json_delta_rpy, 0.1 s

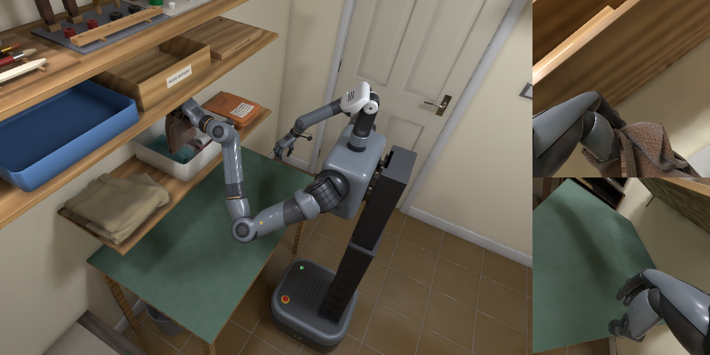R 458 -364 96, 1 -1 -100, 58 81 0, 36, tips 17 21 124, 26 73 125, 6 73 124, -15 73 121. L 690 186 622, 85 -9 -52, -52 5 -85, 5, tips 11 -26 123, 23 -46 124, 6 -50 126, -13 -48 122. Base. Camera -58 998 1365, 29 -64 -71, -88 -47 7

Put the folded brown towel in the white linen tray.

{"right": {"grip": 0.38}, "left": {"position": {"x": 2.6, "y": -0.3, "z": -3.9}, "rotation": {"roll": 0.2, "pitch": 1.5, "yaw": 0.0}, "grip": 0.00}}
